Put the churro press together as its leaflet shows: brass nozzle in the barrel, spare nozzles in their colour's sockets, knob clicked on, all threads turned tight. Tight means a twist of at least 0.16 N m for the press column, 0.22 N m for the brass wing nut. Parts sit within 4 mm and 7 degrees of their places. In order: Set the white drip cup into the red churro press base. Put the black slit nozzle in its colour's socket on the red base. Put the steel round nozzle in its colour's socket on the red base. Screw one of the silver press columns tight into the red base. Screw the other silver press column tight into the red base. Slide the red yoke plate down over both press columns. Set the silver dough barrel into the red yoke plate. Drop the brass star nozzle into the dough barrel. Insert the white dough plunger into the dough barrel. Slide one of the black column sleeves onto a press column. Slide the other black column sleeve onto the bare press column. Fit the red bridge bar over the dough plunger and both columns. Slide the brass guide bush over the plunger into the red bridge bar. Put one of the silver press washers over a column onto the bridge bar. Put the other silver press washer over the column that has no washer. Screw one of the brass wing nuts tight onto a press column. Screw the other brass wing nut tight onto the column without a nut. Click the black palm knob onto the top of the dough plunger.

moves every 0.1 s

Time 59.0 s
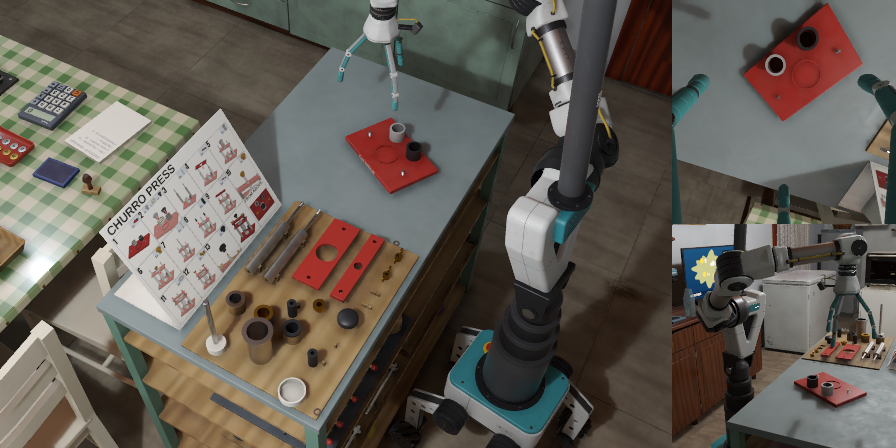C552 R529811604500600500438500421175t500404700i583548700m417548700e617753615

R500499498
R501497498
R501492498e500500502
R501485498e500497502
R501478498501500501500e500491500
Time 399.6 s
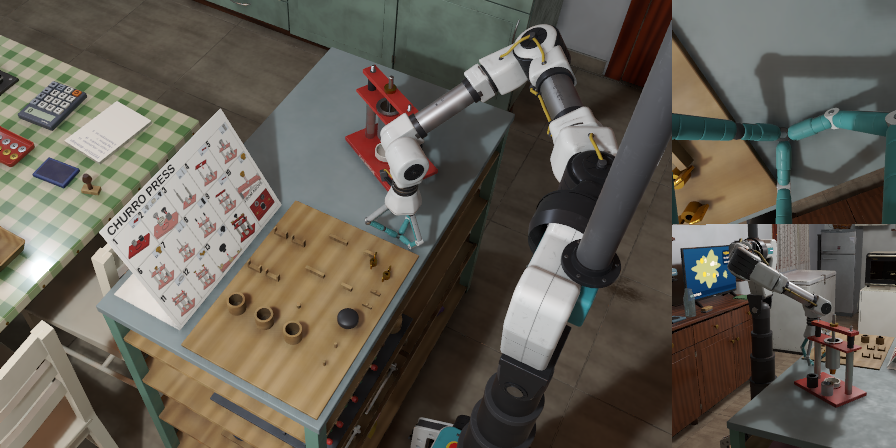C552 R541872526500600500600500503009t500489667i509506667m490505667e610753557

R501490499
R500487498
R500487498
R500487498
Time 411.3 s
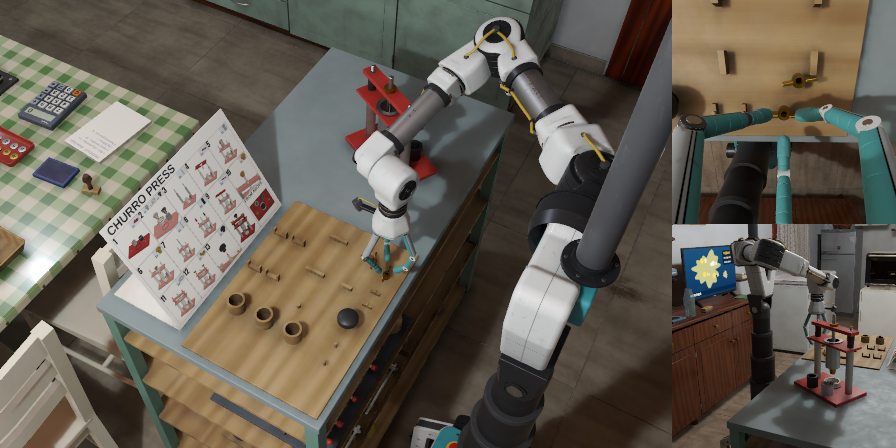C552 R532853494500600500586500550030t500479699i518511699m482511699e587746553

R500521498
R500520498500501500500
R500516498
R500510498
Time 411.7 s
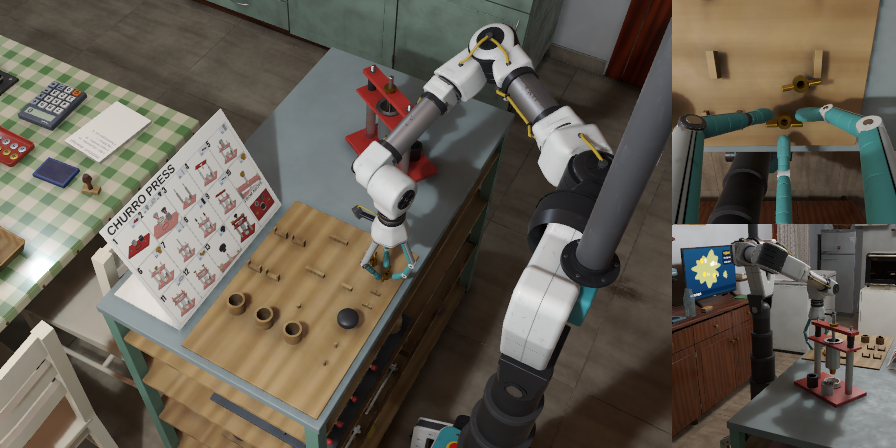C552 R532860494500600500587500549030t500479699i518511699m482511699e585750553

hold
hold
Rt500502500i498499500m502499500
Rt500504500i496497500m504498500
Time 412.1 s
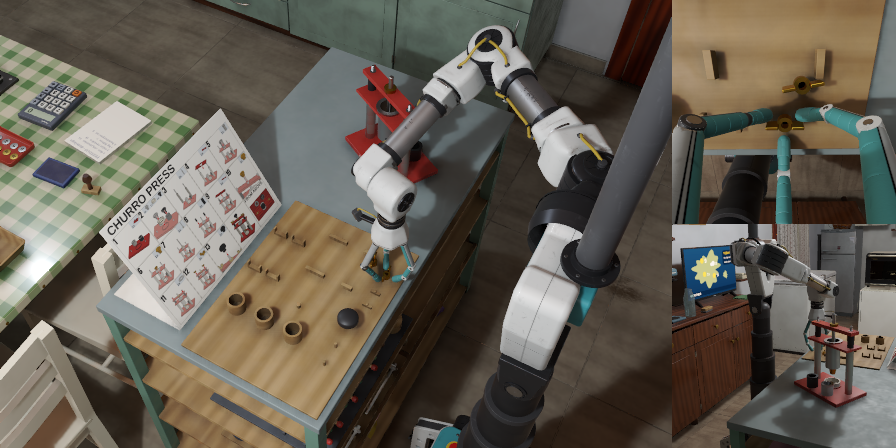C552 R532861494500600500587500549029t500479699i518511699m482510699e585750553

Rt500504500m504497500
Rt500504500i496498500m504497500
Rt500504500i496498500m504498500
Rt500504500i496498500m504498500
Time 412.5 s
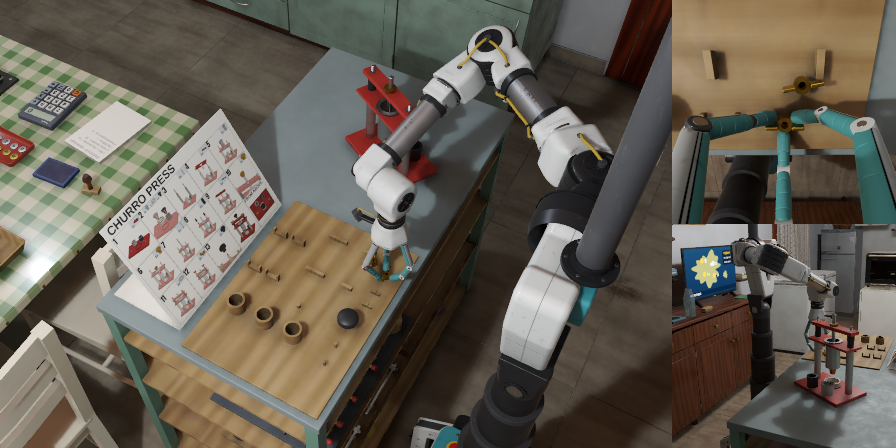C552 R531861494500600500587500549017t500485699i513508700m487507700e585750553

Rt500504500i496498500m501500500
Rt500499500i499500500
Rt500504498i494497497m508496497
Rt500508497i488493495m513493495
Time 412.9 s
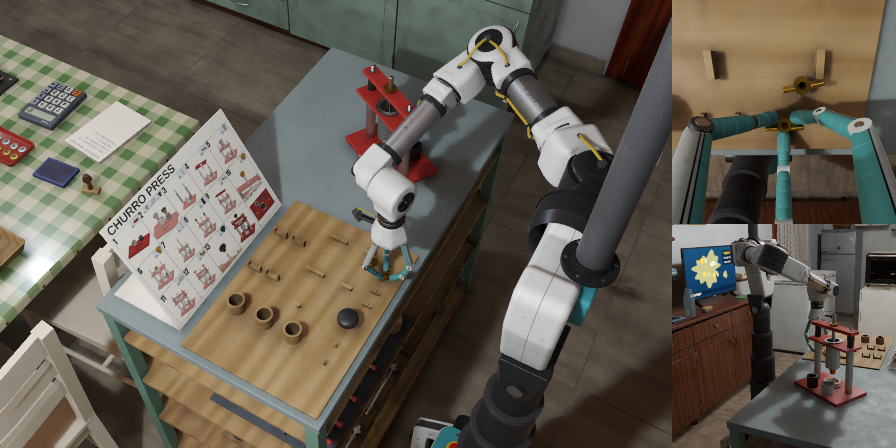C552 R531861494500600500587500549015t500487699i512507700m487507700e585750553

hold
hold
R501490499t500507498i488494496m512494496
R500479500500499500500i487494495
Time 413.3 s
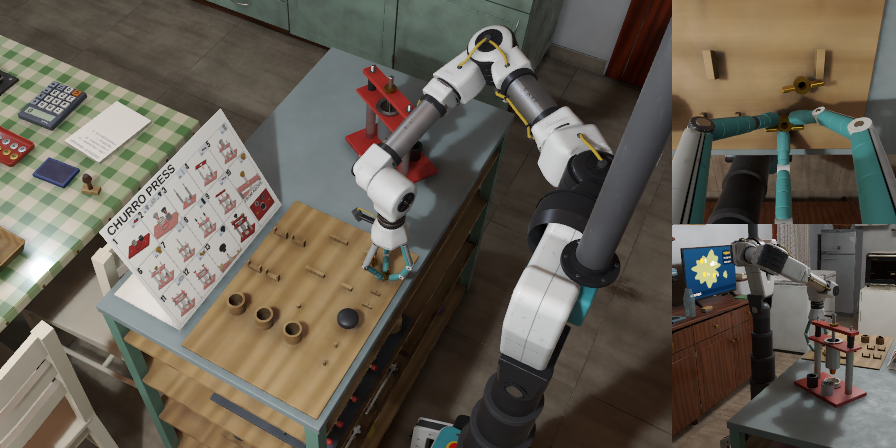C552 R532861494500600500587500549013t500488699i512506699m488506699e585750553

R499464502500494500500t500508497m513493495
R497453506500487500500e517475504
R493446516500481500500i486494495m514493495e523471505
R487444529500478500500i486493495
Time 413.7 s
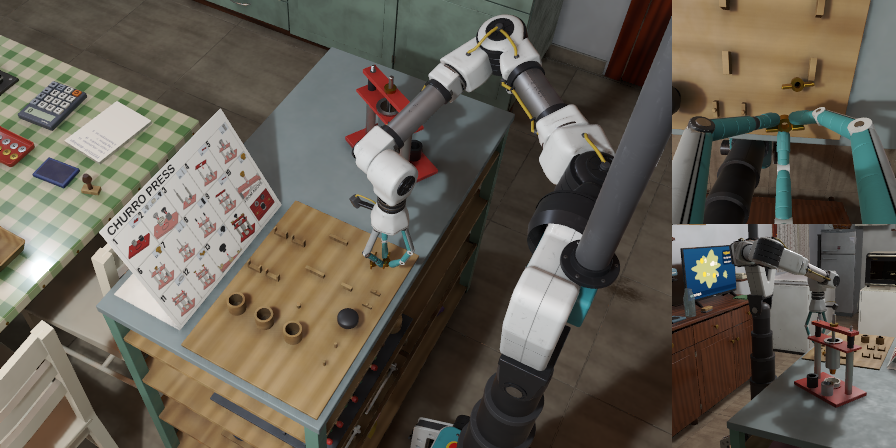C552 R531848496500600500581500559012t500488698i511506699m488506699e589743554

R482448541500477500500
R478456551500478500500m515493494
R475463557500478500500t500508497i485493494
R474468561500478500500m516492494
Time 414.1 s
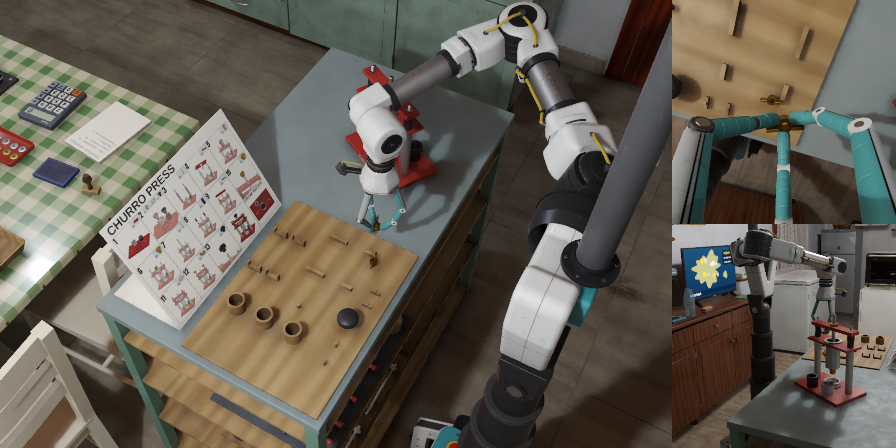C552 R524833511500600499564501577012t500488698i512506699m489506699e598738555

R473470562501478500500t500509498i484492494
R475472563501479500500
R477471563501479500500t500509497m517492493e504495500
R481471565501478500500e502493499
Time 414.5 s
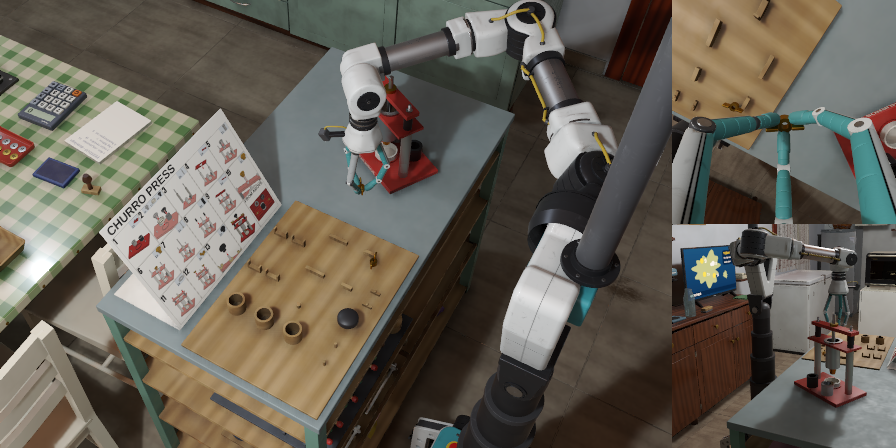C552 R516824532500600499544500590012t500489699i512506699m489506699e600736556

R486470566501477500500
R492471567501477500500
R498471567501477500500
R503470567501478501500
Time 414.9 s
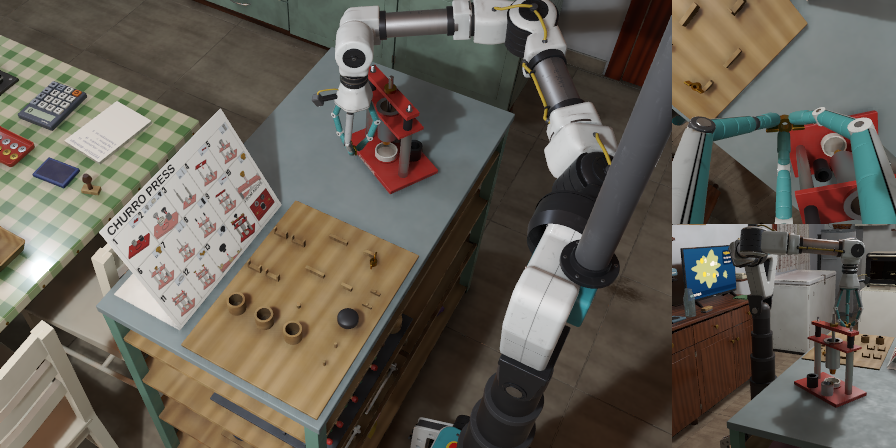C552 R512815555500600500520500598012t500489698i512506699m489506699e601734555

R508470566501478501500
R513470565501478500500
R517472565501478500500e502495500
R520472564501478500500i483493493e502493499
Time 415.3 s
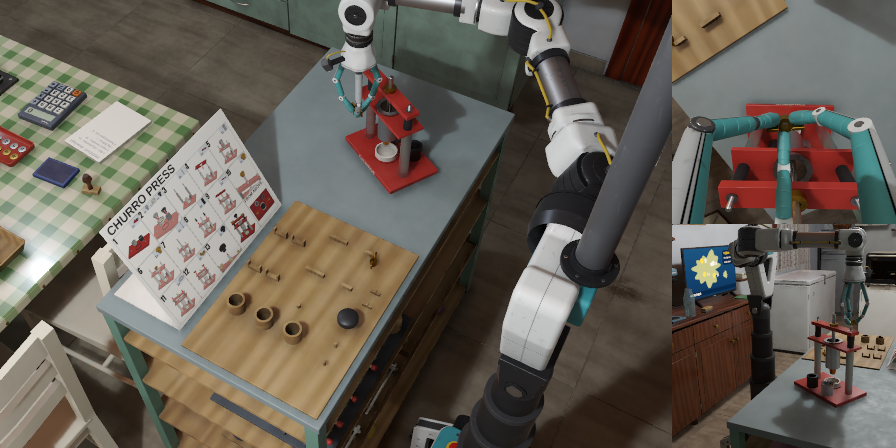C552 R516806577500600500496500600012t500489698i512506699m489506699e603734555

R522472564501478500500
R523471564501479500500
R523473562501479500500
R521477558501480500500
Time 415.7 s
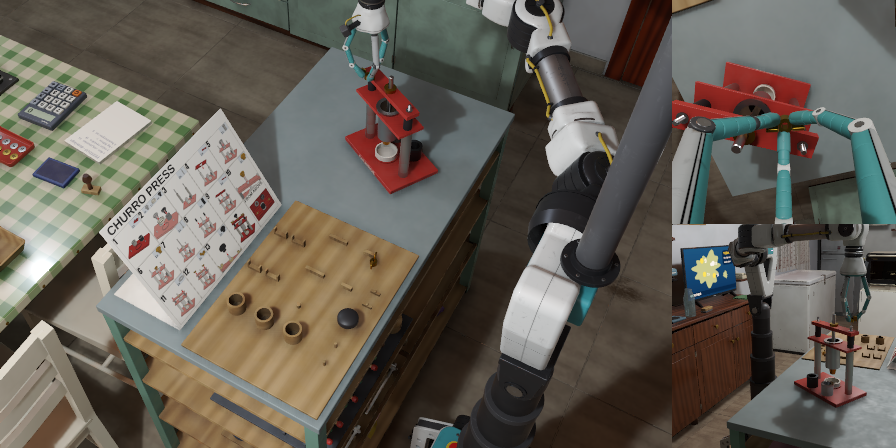C552 R523797598500600499472500596012t500489698i511506699m489506699e601731555

R517490545501484500500
R512502531501489499500
R506507515
R503504506
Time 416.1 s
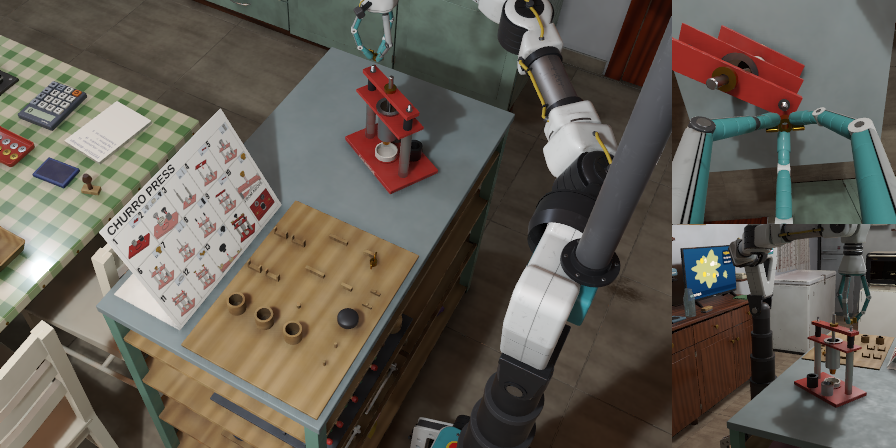C552 R527796611500600499458501591012t500489698i511506699m489506699e597732554

R501501500501499500500i484493494m518493493
hold
hold
hold
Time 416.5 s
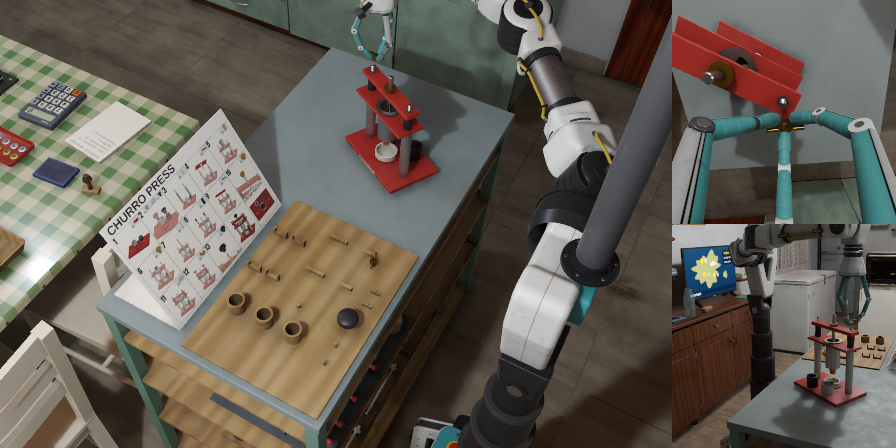C552 R527797612500600500457500590012t500489698i512507699m489507699e597732554

R501498497
R501498496
R498498491
R496499486
R495500486
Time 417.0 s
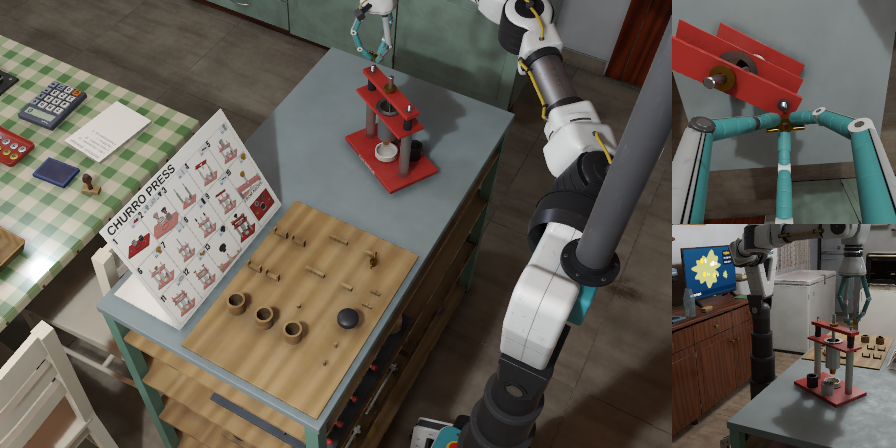C552 R527797610500600500457500591012t500489698i512507699m489507699e597732554

R496501488
hold
hold
hold
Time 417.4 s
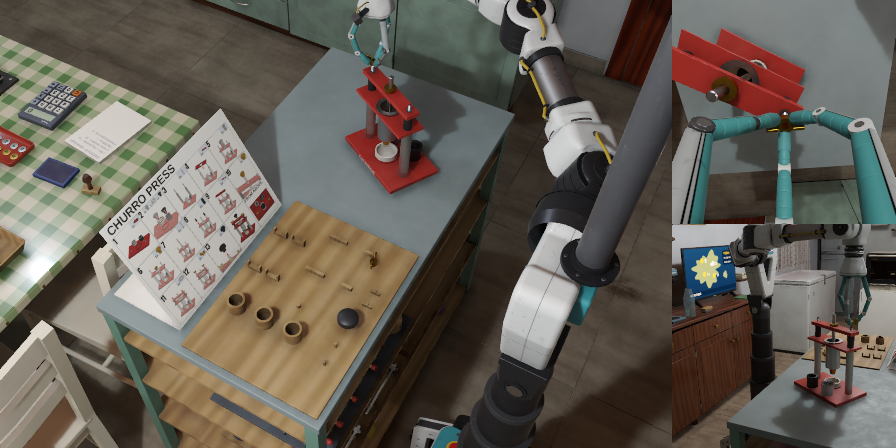C552 R526797608500600500457500590012t500489698i512507699m489507699e598732554

hold
hold
Ri483494494
R501498497
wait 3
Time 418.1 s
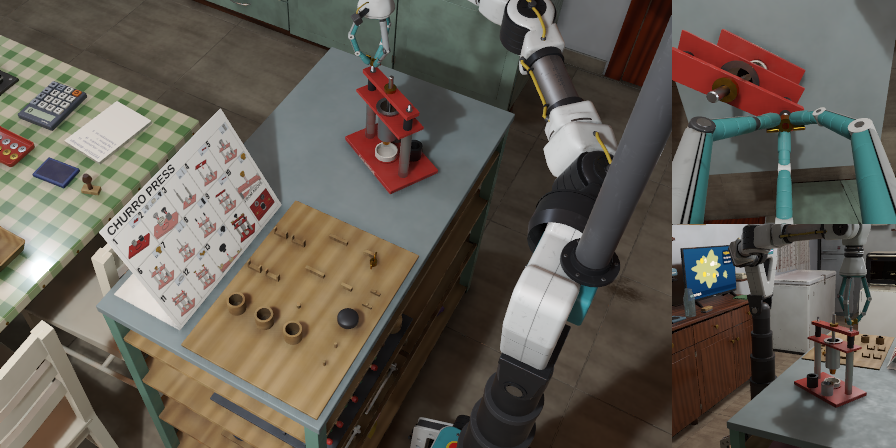C552 R526797608500600500457500591012t500489698i511507699m489507699e598732555

R501500498
R501501499
R501503499
R501503498
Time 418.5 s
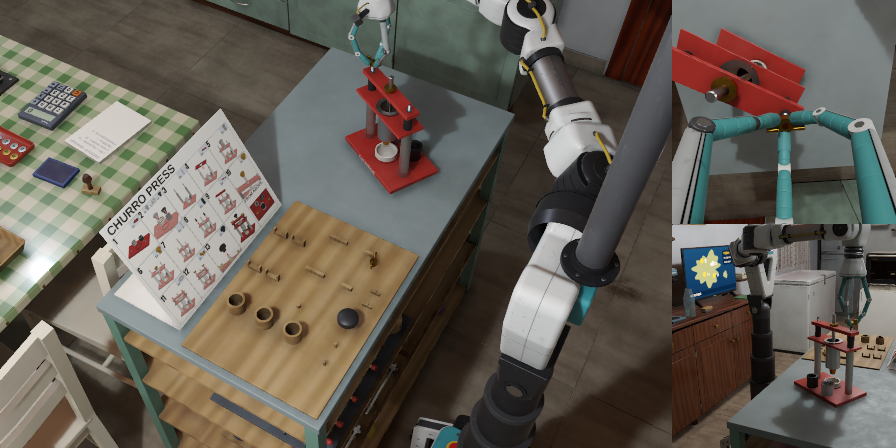C552 R526798608500600500457500591012t500489698i511507699m489507699e598733555

R501504498t501507498
R501504498
hold
hold
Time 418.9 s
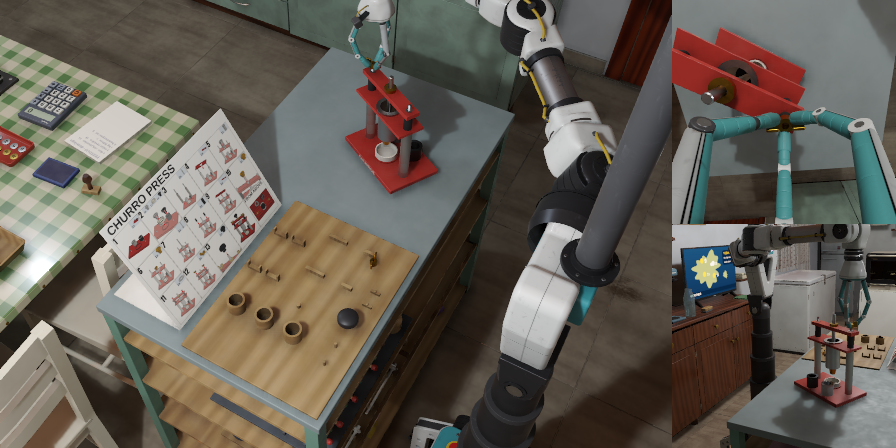C552 R526800608500600500457500591012t500489698i511507699m489507699e599733555

R501499497
hold
hold
hold
R500500498
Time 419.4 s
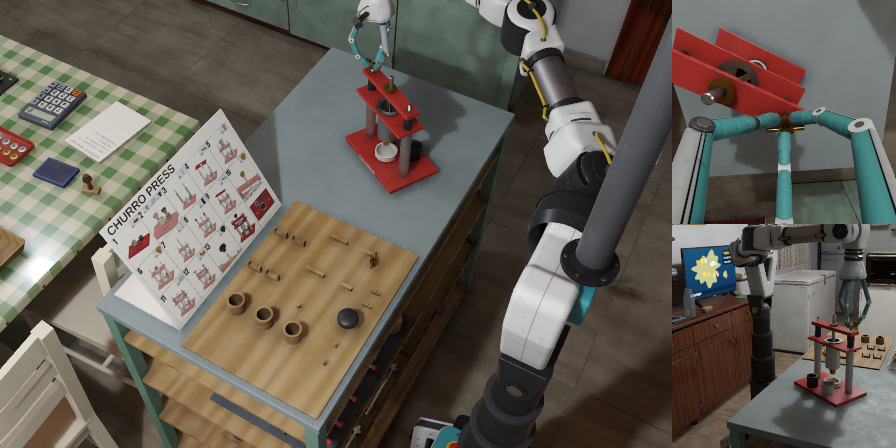C552 R526800608500600500457500591012t500489698i511507699m489507699e599733555

R500501499
R500503499
R499503499500504500500
R500502499500522500500
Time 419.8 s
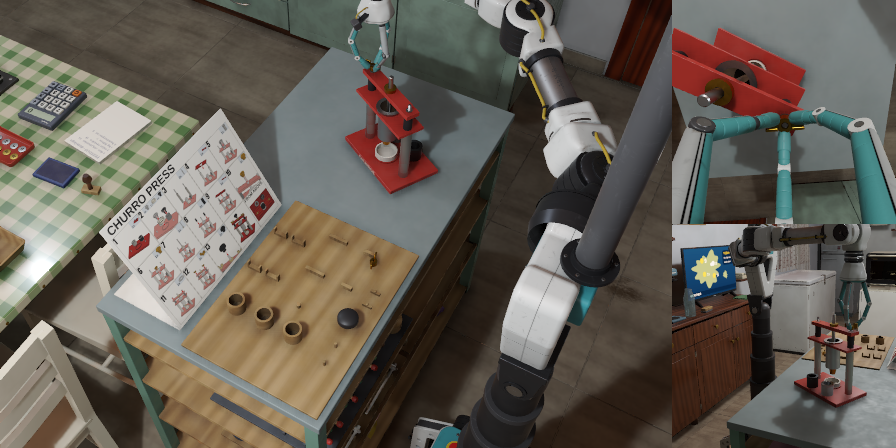C552 R525801608500600500460500591012t500488698i512506699m489507699e598734555

R500500499500544500500
R500500499500561500500i482495493
R500500498500569500500
R500500498500571500500e497499499
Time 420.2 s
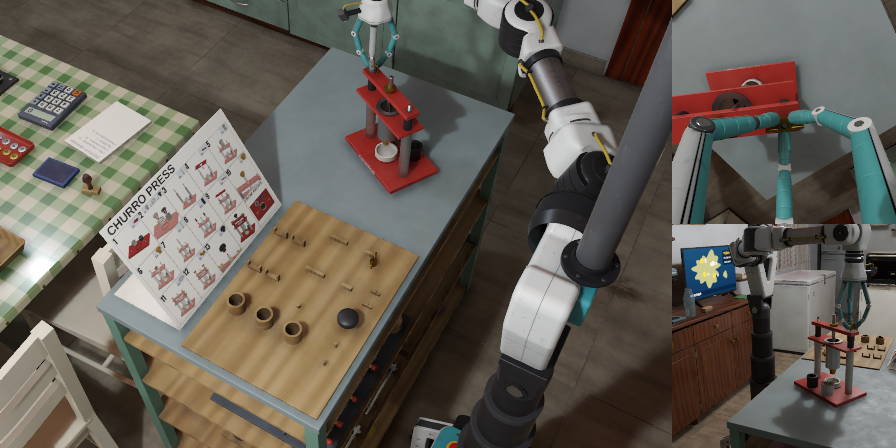C552 R525801608500600500523500597012t500488698i512505699m489507699e598734555

R501500499500572500500t501508498i481496494m517492493
R501499499500572500500
R501499499501572500500
R501499498501572500500
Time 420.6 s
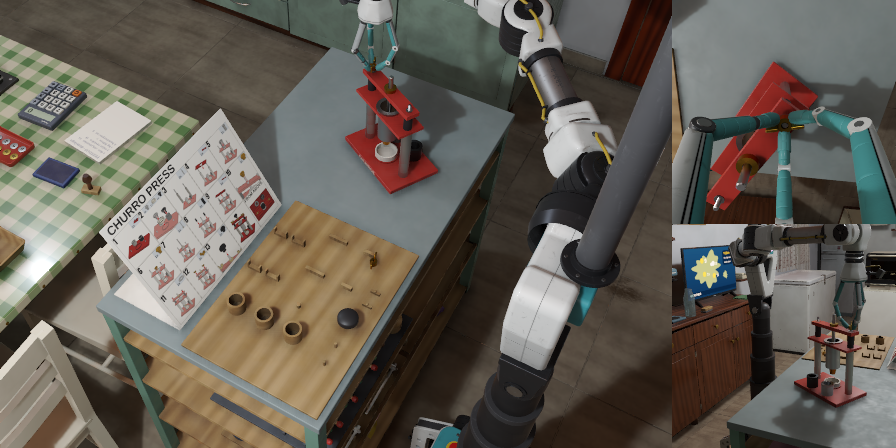C552 R525801608500600500586500551012t500488699i512506699m489507699e598733555

R501500498501572500500
R501500498500572500500
R501499499500572500500
R501499498500572500500t501508497i481497493m516491493e496499499
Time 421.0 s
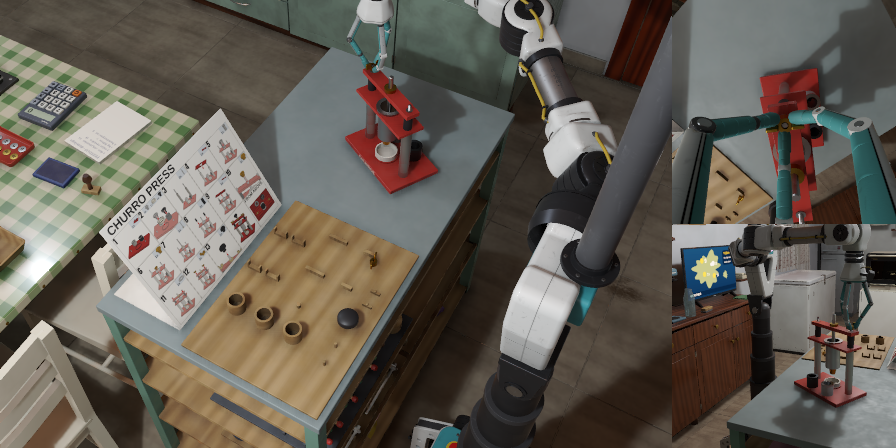C552 R525801608500600500597500474012t500488699i512506699m489507699e598733555

R501499498500572500500
R502499498500572500500
R502499498500572500500
R501499498500572500500
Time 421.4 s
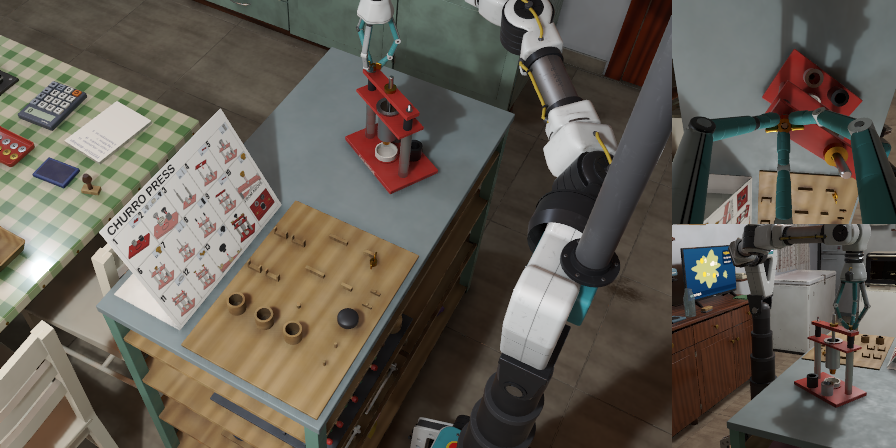C552 R525801608500600500548500412012t500488699i511506699m489506699e598732554

R501499497500572500500
R501499497500572500500
R501499497500572500500
R501499497500572500500e496498499
